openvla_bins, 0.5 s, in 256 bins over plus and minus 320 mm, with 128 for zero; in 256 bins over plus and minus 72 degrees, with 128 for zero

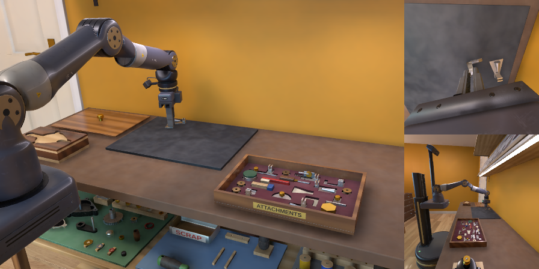R -111 -44 1391, 6 92 38, 16 -38 91, 9. Base. Camera 515, -6 -92 -38

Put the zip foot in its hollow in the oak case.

134 117 112 127 115 123 15 128 128 128
